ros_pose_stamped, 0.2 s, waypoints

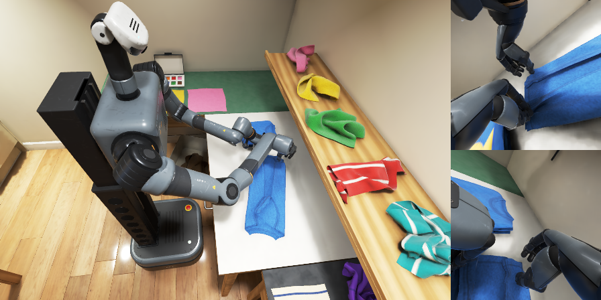R 670 65 849, 0 0 -100, 77 64 0, 32, tips 17 23 123, 26 71 125, 6 71 125, -15 71 121. L 559 114 829, 1 0 -100, -100 0 -1, 0, tips 15 -46 122, 24 -49 124, 6 -52 125, -13 -48 121. Base. Camera 240 -573 1721, 13 63 -77, 99 -14 5
right_pose: {position: {x: 0.6701, y: 0.0645, z: 0.8487}, orientation: {x: 0.423, y: 0.906, z: 0.000, w: 0.000}}
right_gripper: {position: 0.0320}
right_thumb: {thumb_x: 0.0170, thumb_y: 0.0226, thumb_z: 0.1234}
right_index: {index_x: 0.0257, index_y: 0.0708, index_z: 0.1251}
right_middle: {middle_x: 0.0056, middle_y: 0.0714, middle_z: 0.1248}
right_ring: {ring_x: -0.0148, ring_y: 0.0714, ring_z: 0.1212}
left_pose: {position: {x: 0.5589, y: 0.1145, z: 0.8286}, orientation: {x: -0.706, y: 0.708, z: -0.004, w: 0.004}}
left_gripper: {position: 0.0000}
left_thumb: {thumb_x: 0.0145, thumb_y: -0.0455, thumb_z: 0.1222}
left_index: {index_x: 0.0236, index_y: -0.0488, index_z: 0.1243}
left_middle: {middle_x: 0.0056, middle_y: -0.0517, middle_z: 0.1251}
left_ring: {ring_x: -0.0126, ring_y: -0.0475, ring_z: 0.1214}
base: {forward: 0.0000, left: 0.0000, turn_left: 0.000}

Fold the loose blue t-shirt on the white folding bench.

right_pose: {position: {x: 0.6585, y: 0.0540, z: 0.8167}, orientation: {x: 0.423, y: 0.906, z: 0.000, w: 0.000}}
right_gripper: {position: 0.0319}
right_thumb: {thumb_x: 0.0171, thumb_y: 0.0227, thumb_z: 0.1234}
right_index: {index_x: 0.0258, index_y: 0.0707, index_z: 0.1251}
right_middle: {middle_x: 0.0056, middle_y: 0.0710, middle_z: 0.1247}
right_ring: {ring_x: -0.0152, ring_y: 0.0715, ring_z: 0.1212}
left_pose: {position: {x: 0.5585, y: 0.1138, z: 0.8278}, orientation: {x: -0.706, y: 0.708, z: -0.004, w: 0.004}}
left_gripper: {position: 0.0001}
left_thumb: {thumb_x: 0.0225, thumb_y: -0.0787, thumb_z: 0.1025}
left_index: {index_x: 0.0217, index_y: -0.0281, index_z: 0.1135}
left_middle: {middle_x: 0.0056, middle_y: -0.0395, middle_z: 0.1184}
left_ring: {ring_x: -0.0126, ring_y: -0.0478, ring_z: 0.1214}
base: {forward: 0.0001, left: 0.0000, turn_left: 0.000}
